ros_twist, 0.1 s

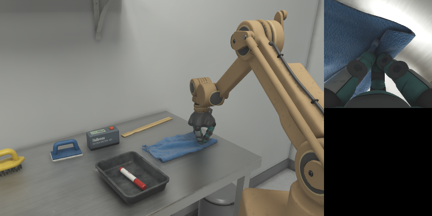R 267 -591 28, -9 11 -99, -64 76 14, 4, tips 0 -16 122, 8 5 119, -10 6 120. Camera 296 486 568, 12 -93 -36, -99 -13 1

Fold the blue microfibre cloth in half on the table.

twist: {linear: {x: 0.000, y: 0.000, z: 0.000}, angular: {x: 0.00, y: 0.00, z: 0.00}}
gripper: {position: 0.004}
thumb: {thumb_x: 0.000, thumb_y: -0.011, thumb_z: 0.004}
index: {index_x: 0.000, index_y: 0.000, index_z: 0.000}
middle: {middle_x: 0.000, middle_y: 0.000, middle_z: 0.000}
